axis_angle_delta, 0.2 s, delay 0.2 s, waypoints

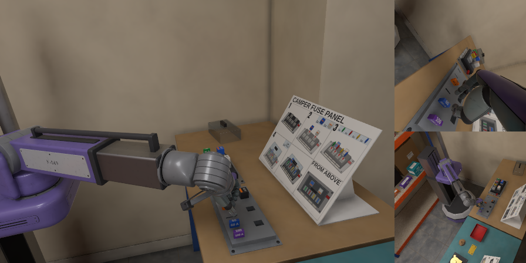R 620 -279 78, 39 -2 -92, 7 100 1, 19, tips 14 31 122, 23 64 123, 6 64 122, -9 31 78, -18 32 70. Base. Camera 440 -820 530, 18 92 -36, 97 -23 -9

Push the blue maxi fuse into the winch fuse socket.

position: 0.0 -0.3 -0.3; rotation: -0.77 0.21 -0.60 0.4; gripper: 1.9; thumb: 0.0 0.1 -0.1; index: 0.0 0.1 0.0; middle: 0.0 0.0 0.1; ring: 0.0 0.0 -0.1; little: 0.0 0.1 0.1
base: -0.1 0.0 0.0
